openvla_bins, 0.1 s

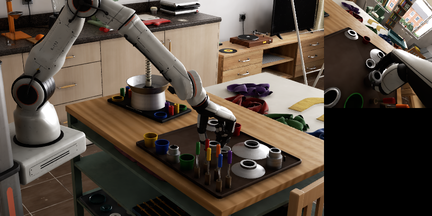R 184 127 1685, 1 92 38, 84 -22 50, 37, tips 20 38 176, 33 97 178, 9 96 177, -14 57 86, -30 57 77. Base. Camera 1703, 0 -93 -37

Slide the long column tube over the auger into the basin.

127 119 125 128 128 128 42 128 128 128 128 128 128 128 128 128 128 128 128 128 128 128 128 128 128
